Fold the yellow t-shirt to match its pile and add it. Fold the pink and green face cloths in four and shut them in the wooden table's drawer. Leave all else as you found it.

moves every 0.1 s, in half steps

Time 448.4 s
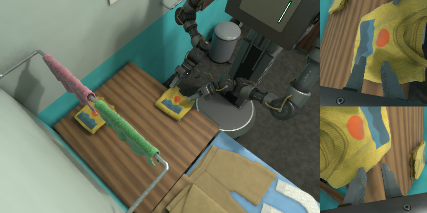C563 R515767418440561449458421455026e537725514 L539767397416552486542579545026e638718357

R543498539491508516500e596528526 L552496528491506514500e528514513
R547496544492510515500e607522535 L558496531491506516500e534520520
R549494545492508515500e604514538 L559496533492506515500e540520523
R532496530e567506526 L540498521e527514516
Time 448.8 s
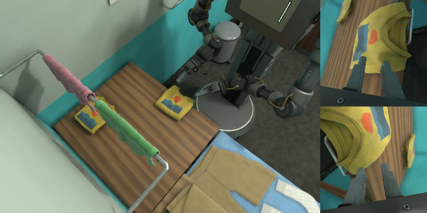C563 R525766427431551449465414462026e558729521 L551766403410543487535586538026e645722361

R512500511498502504500e526502508 L515500508497500503500e510506508
hold
hold
hold
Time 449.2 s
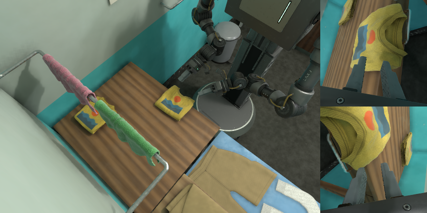C563 R526766428429549449466413463026e561729522 L552766404410541487534587537026e646723362

hold
hold
R501500499 L501500501
hold
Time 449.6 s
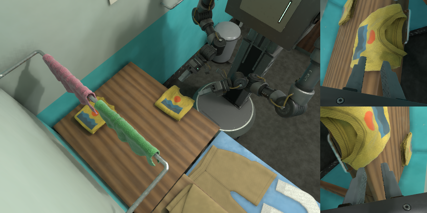C563 R527766428429549449466413463026e561729522 L553766404410541487534587536026e646723362

hold
hold
R510504505497502505540 L513504502497504505540
R518510508495506510540e540504502 L523508501495506510540
